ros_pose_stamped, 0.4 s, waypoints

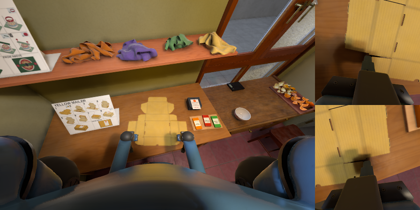R 362 -194 29, 25 -1 -97, -1 -100 1, 0. L 365 196 29, 26 0 -97, -1 -100 0, 0. Base. Head 0 56. Camera 100 0 913, 56 0 -83, 0 -100 0
right_pose: {position: {x: 0.3621, y: -0.1943, z: 0.0290}, orientation: {x: 0.992, y: -0.002, z: 0.129, w: 0.004}}
right_gripper: {position: 0.0000}
left_pose: {position: {x: 0.3645, y: 0.1963, z: 0.0291}, orientation: {x: -0.991, y: 0.004, z: -0.132, w: 0.000}}
left_gripper: {position: 0.0000}
base: {forward: 0.0000, left: 0.0000, turn_left: 0.000}
head: {pan: -0.001, tilt: 0.977}

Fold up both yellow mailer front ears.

right_pose: {position: {x: 0.3622, y: -0.1991, z: 0.0193}, orientation: {x: 0.992, y: -0.003, z: 0.128, w: 0.002}}
right_gripper: {position: 0.0002}
left_pose: {position: {x: 0.3647, y: 0.2012, z: 0.0194}, orientation: {x: -0.991, y: 0.004, z: -0.131, w: -0.001}}
left_gripper: {position: 0.0005}
head: {pan: 0.002, tilt: 0.977}
